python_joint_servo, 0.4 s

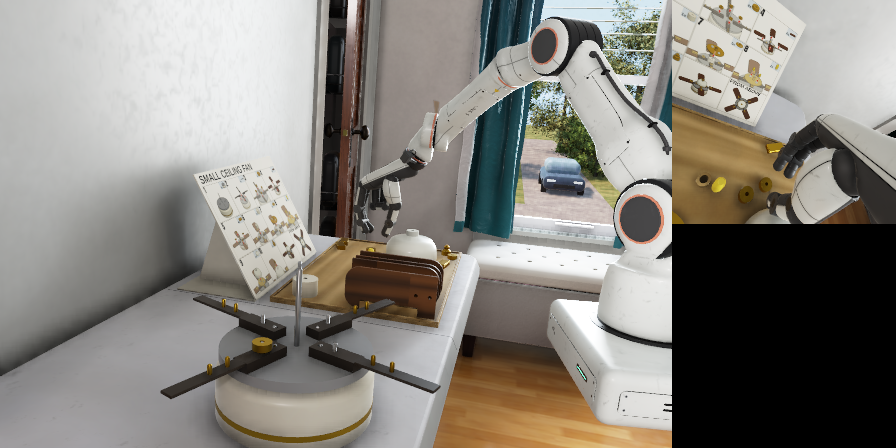R joints 59 38 84 28 35 -66, 510 -576 78, 1 0 -100, 87 -49 0, 32, tips 21 40 177, 34 93 178, 9 93 178, -14 57 94, -30 56 84. Torso joints 417. Base. Camera 479 927 432, 9 -97 -23, -99 -10 5
arm.servo_j([1.024, 0.664, 1.460, 0.485, 0.606, -1.145])
arm.gripper.move(0.032)
arm.move_thumb(0.021, 0.040, 0.177)
arm.move_index(0.034, 0.093, 0.178)
arm.move_middle(0.009, 0.093, 0.178)
arm.move_ring(-0.014, 0.057, 0.094)
arm.move_little(-0.030, 0.056, 0.084)
torso.move(0.417)
base.move(0.000, 0.000, 0.000)

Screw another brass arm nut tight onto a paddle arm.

arm.servo_j([1.005, 0.720, 1.439, 0.492, 0.556, -1.120])
arm.gripper.move(0.030)
arm.move_thumb(0.021, 0.041, 0.177)
arm.move_index(0.034, 0.092, 0.178)
arm.move_middle(0.009, 0.092, 0.178)
arm.move_little(-0.030, 0.055, 0.084)
